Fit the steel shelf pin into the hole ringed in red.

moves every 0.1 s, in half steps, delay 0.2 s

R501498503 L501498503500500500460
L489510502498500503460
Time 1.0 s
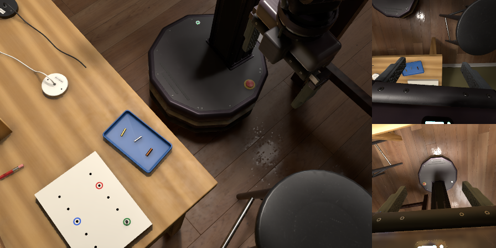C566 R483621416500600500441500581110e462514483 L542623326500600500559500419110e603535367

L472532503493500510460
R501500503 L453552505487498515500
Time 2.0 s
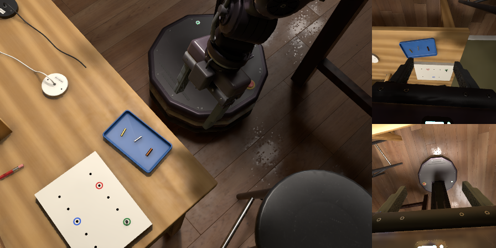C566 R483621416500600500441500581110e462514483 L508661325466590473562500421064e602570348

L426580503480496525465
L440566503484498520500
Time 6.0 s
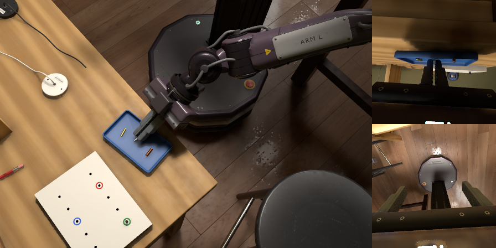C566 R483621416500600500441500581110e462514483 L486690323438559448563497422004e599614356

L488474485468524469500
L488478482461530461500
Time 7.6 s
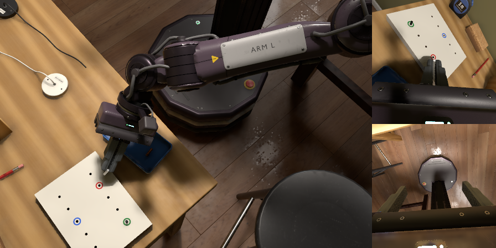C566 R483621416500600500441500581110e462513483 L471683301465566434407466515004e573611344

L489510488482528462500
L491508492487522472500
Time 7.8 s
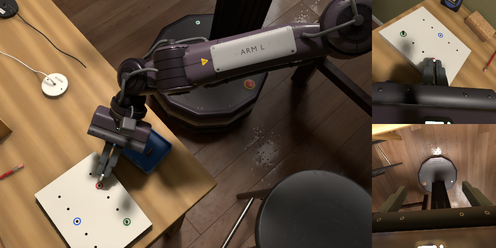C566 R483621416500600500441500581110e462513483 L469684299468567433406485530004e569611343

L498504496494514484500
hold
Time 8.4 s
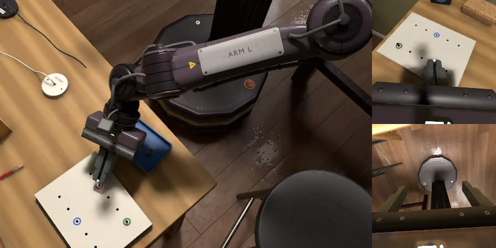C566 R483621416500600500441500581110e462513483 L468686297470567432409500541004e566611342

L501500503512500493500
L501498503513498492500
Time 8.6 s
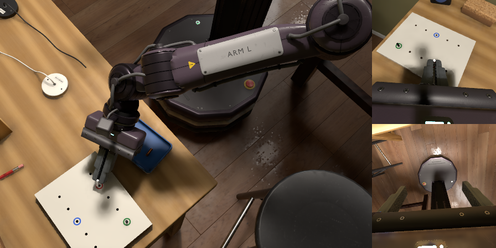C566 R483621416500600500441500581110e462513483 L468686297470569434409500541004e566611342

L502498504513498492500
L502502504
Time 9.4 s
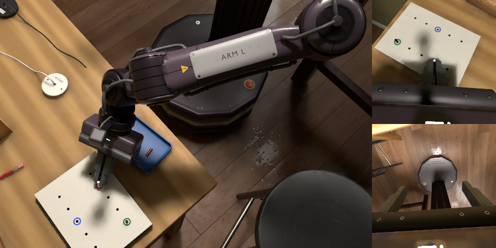C566 R483621416500600500441500581110e462513483 L468688297475575440409502540004e563613343

L501502503
L501500506501500498500
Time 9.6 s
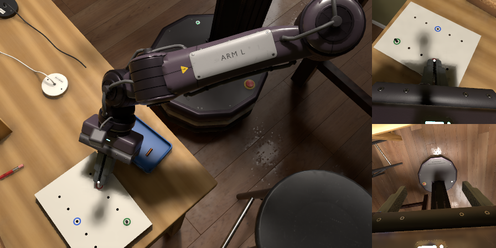C566 R483621416500600500441500581110e462513483 L468689297475575439409501540004e563613343

L501500506504500498500
L501500503511500495500
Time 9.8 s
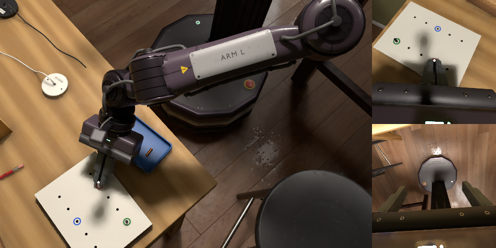C566 R483621416500600500441500581110e462513483 L468689297475576440409502540004e563613343

L500498500517500492500
L500500500518500491500
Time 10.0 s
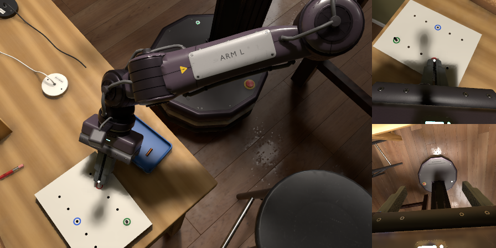C566 R483621416500600500441500581110e462513483 L468689297476578443409502540004e562613343

L500500500517500492500
L500500500514500493500
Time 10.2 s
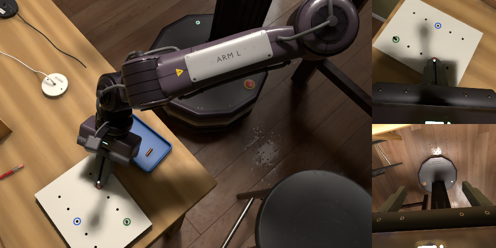C566 R483621416500600500441500581110e462513483 L468689297479583449409502541004e559613343

L500502500514500493500
hold
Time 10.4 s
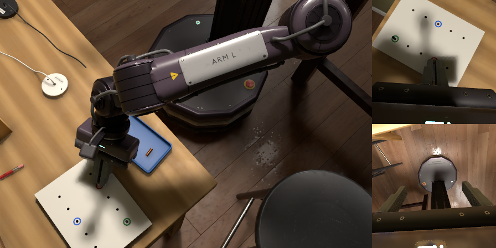C566 R483621416500600500441500581110e462513483 L468689297481587454409502541004e556613344

hold
L501498503
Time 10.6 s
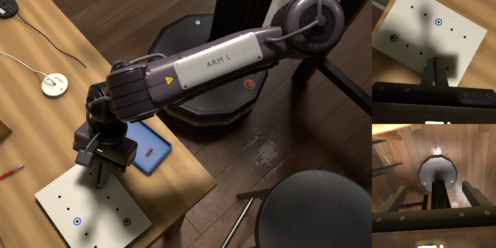C566 R483621416500600500441500581110e462513483 L468690297483589458409502541004e554613344

hold
hold
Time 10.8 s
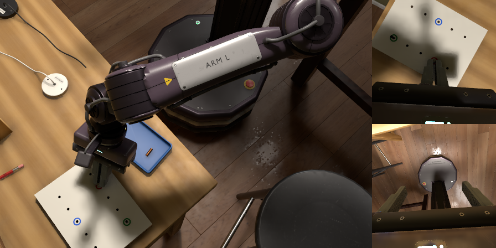C566 R483621416500600500441500581110e462513483 L468690297483589457409502541004e554613344

hold
L501498503504500498500
L502498504507500497500
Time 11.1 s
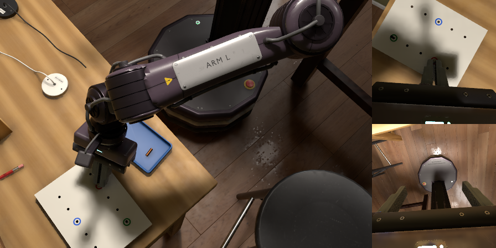C566 R483621416500600500441500581110e462513483 L468690297482589457409502541004e554613344

L501498503508500496500
L501498503511500495500
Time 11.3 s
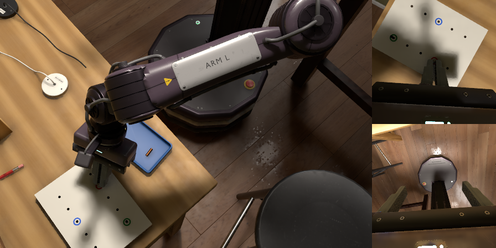C566 R483621416500600500441500581110e462513483 L468690297483590459409502541004e553613344

L501498503513500495500
L501500503513500495500
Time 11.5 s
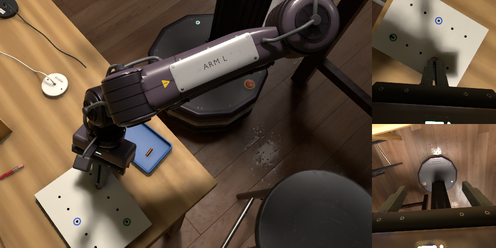C566 R483621416500600500441500581110e462513483 L468690297485591462409502541004e551613344

L501502503512500493500
L502502504511500495500
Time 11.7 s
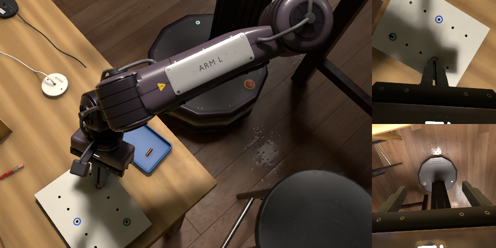C566 R483621416500600500441500581110e462513483 L468690297487594467409501541004e548612344

L502504504508500496500
L501506503508500496500
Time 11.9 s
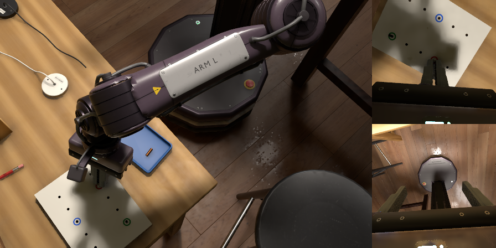C566 R483621416500600500441500581110e462513483 L468690297489595471409501541004e545611344

L501500503
L501502503500500500500
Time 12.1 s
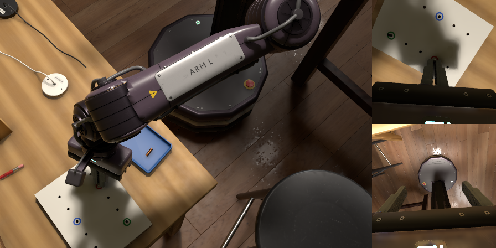C566 R483621416500600500441500581110e462513483 L468690297490596474409502541004e543611345

hold
hold
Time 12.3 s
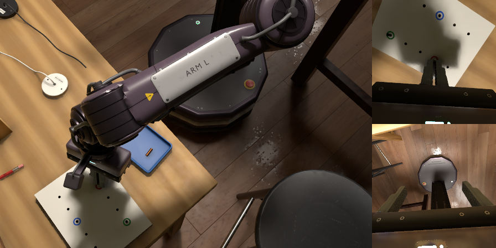C566 R483621416500600500441500581110e462513483 L468690297491597476409502541004e542611345

hold
L501500503500500500514
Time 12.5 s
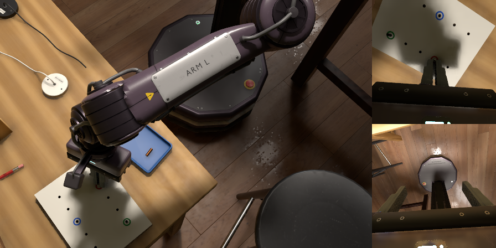C566 R483621416500600500441500581110e462513483 L468690297491596475409502541004e542611345

hold
hold
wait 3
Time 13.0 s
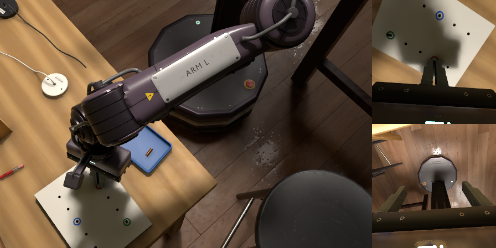C566 R483621416500600500441500581110e462514483 L468690297491596475409502541012e542611345

L502496504
L502490504
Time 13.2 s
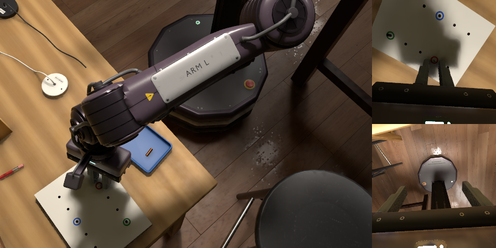C566 R483621416500600500441500581110e462513483 L468690297491596475409502541018e542611345

L502478504
L504462508
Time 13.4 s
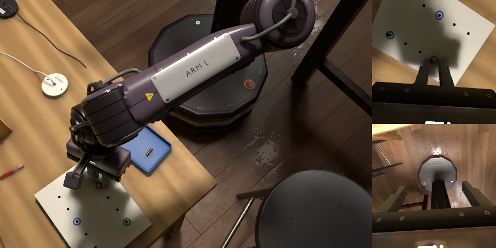C566 R483621416500600500441500581110e462513483 L468690297491597476409502541018e543611345

L505450513
L510444521
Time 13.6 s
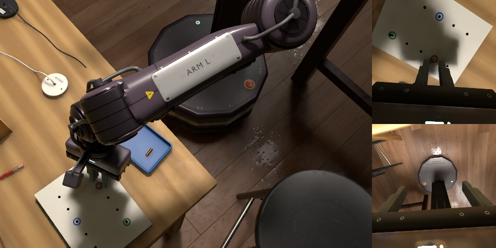C566 R483621416500600500441500581110e462513483 L468686298491596475409502541018e544610344

L514440529
L515448532e516478487
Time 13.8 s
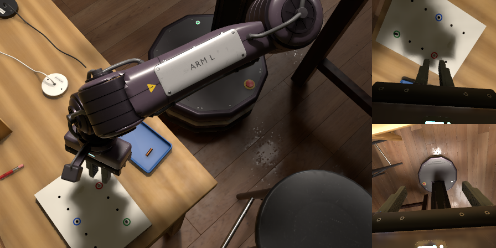C566 R483621416500600500441500581110e462513483 L469680300490596475409501541018e546609343

L513460531e513474487
L509476518
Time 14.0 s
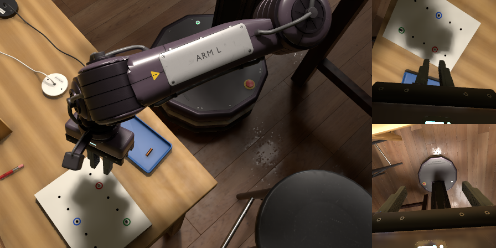C566 R483621416500600500441500581110e462514483 L471674303490596475409501541018e548607341

hold
hold
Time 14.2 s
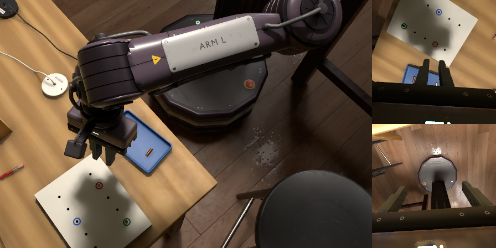C566 R483621416500600500441500581110e462513483 L472672305490596475409501541018e550605341

hold
hold
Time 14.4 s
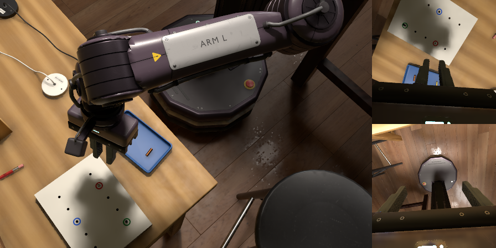C566 R483621416500600500441500581110e462513483 L472672305491596475409502541018e549605341

L501498506
hold
hold
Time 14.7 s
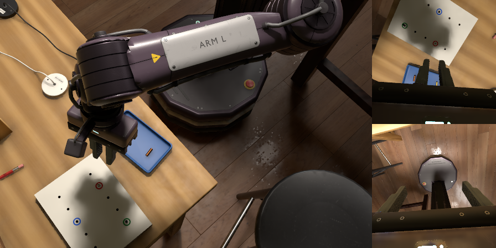C566 R483621416500600500441500581110e462513483 L472672305491596475409502541018e549605341

hold
hold
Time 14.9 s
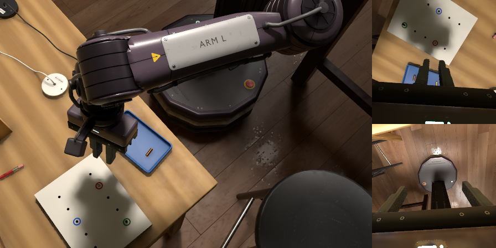C566 R483621416500600500441500581110e462513483 L472672305491596475409502541018e549605341

hold
hold
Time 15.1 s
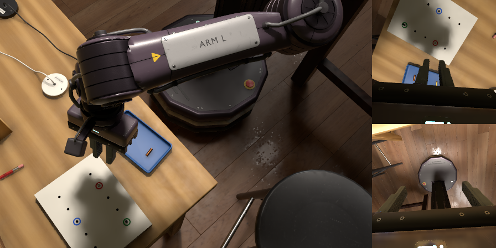C566 R483621416500600500441500581110e462513483 L472672305491596475409502541018e549605341

hold
hold
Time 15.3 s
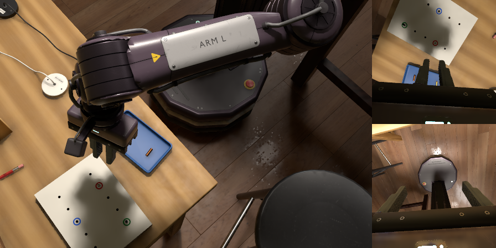C566 R483621416500600500441500581110e462513483 L472672305491596475409502541018e549605341

hold
hold
